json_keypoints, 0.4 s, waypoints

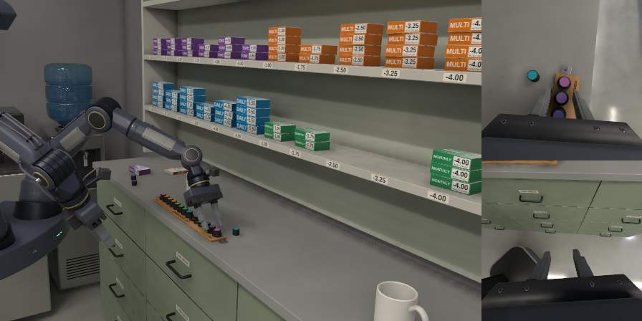R 488 -277 95, 32 38 -87, 76 -65 0, 42. L 699 35 32, 39 -37 -84, -69 -72 0, 42. Camera 941 -1275 548, -12 97 -23, 99 13 4
{"right": {"points": [449.8, -322.3, 199.4, 465.1, -256.7, 95.4, 511.8, -296.8, 95.3]}, "left": {"points": [651.6, 79.2, 133.4, 677.7, 12.4, 32.4, 720.2, 57.1, 32.6]}}

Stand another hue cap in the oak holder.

{"right": {"points": [449.8, -321.9, 199.5, 465.2, -256.5, 95.5, 511.8, -296.6, 95.4]}, "left": {"points": [657.8, 81.5, 152.9, 685.2, 14.1, 52.7, 727.2, 59.1, 52.8]}}
